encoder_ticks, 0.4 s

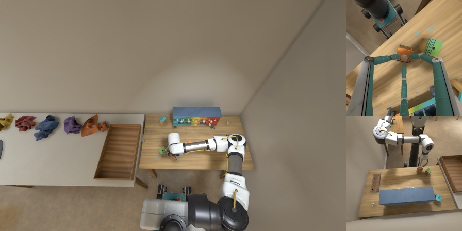R joints 70 25 -103 121 63 -82 74, 393 24 930, 0 0 -100, 90 44 0, 35, tips 0 -24 200, 21 12 200, -20 11 200. Torso joints 527. Base. Camera 45 0 2039, 54 4 -84, 8 -100 0
2849,2330,873,3424,2769,1120,2890,35,0,-24,200,21,12,200,-20,11,200,527,0,0,2048

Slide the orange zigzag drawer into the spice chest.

2846,2330,869,3419,2765,1124,2883,35,0,-23,200,20,12,200,-20,11,200,527,0,0,2048
